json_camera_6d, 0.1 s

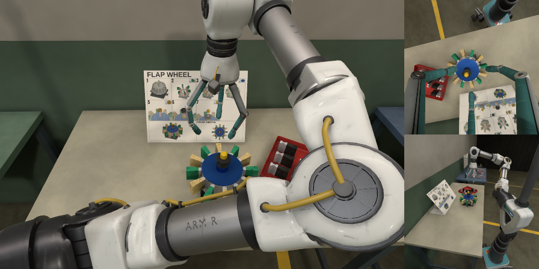R 36 -20 619, -1 72 69, -75 -46 47, 79, tips 0 -46 199, 40 23 199, -40 23 199. Base. Camera 752, 1 -72 -69
{"arm": {"position": [0.036, -0.020, 0.619], "rotation": [-0.659, 0.516, -0.547, -0.752, -0.465, 0.467], "gripper": 0.079, "thumb": [0.000, -0.046, 0.199], "index": [0.040, 0.023, 0.199], "middle": [-0.040, 0.023, 0.199]}, "base": [0.000, 0.000, 0.000]}

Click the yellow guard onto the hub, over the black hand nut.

{"done": true}
